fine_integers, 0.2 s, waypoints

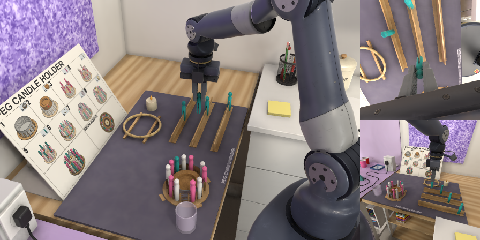R 522 -73 963, 1 -1 -100, -85 -53 0, 13. Base. Camera -78 623 1567, 56 -57 -60, -72 -70 -1
52193,-7302,96291,27423,-15280,141,1298,0,0,0

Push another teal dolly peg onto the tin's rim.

50265,-2949,97144,28023,-14202,4,997,16,-3,0
